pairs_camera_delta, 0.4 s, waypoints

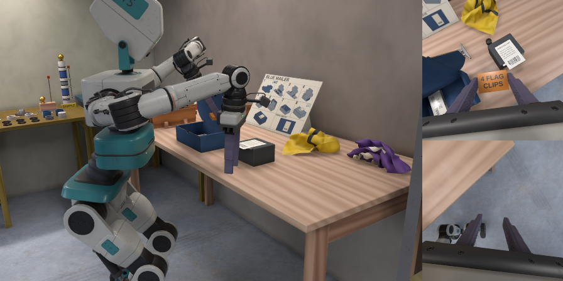R 59 73 1116, -3 95 30, -28 28 -92, 53. L 22 -110 1564, 51 80 32, 16 28 -95, 74. Base. Camera 536, -2 -96 -29

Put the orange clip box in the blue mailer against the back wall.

R: position x=+0 y=+0 z=-1 rotation rx=+0.0 ry=+0.1 rz=-0.1 | L: position x=+0 y=+0 z=+0 rotation rx=+0.2 ry=+0.0 rz=-0.3 grip=-1 | base forward=+0 left=+0 turn_left=+14.6
